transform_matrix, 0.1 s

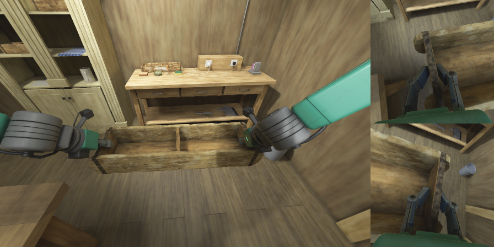R 463 -251 343, 58 -13 -81, -1 -99 15, 16. L 463 265 343, 55 -14 -83, -1 -99 16, 16. Base. Head -3 39. Camera 133 -3 709, 77 -4 -64, -5 -100 0
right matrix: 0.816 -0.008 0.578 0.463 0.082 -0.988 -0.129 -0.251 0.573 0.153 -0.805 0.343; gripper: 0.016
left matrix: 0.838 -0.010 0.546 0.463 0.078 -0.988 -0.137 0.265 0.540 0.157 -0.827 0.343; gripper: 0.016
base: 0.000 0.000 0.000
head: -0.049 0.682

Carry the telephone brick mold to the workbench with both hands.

right matrix: 0.812 0.000 0.583 0.461 0.095 -0.987 -0.132 -0.251 0.576 0.163 -0.801 0.346; gripper: 0.000
left matrix: 0.835 0.001 0.550 0.461 0.092 -0.986 -0.137 0.265 0.543 0.165 -0.824 0.346; gripper: 0.000
base: 0.055 -0.001 0.004
